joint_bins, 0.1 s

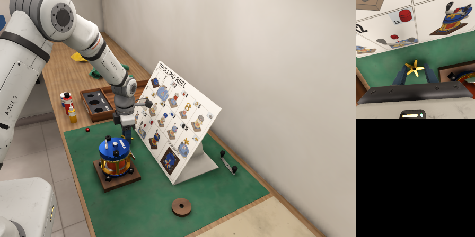R joints -52 40 103 0 38 44, 392 424 832, 0 0 -100, 14 -99 0, 45. Torso joints 471. Base. Camera 365 -365 1450, 23 80 -55, 97 -23 7

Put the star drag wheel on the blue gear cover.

128 118 131 126 133 126 81 128 128 128 128
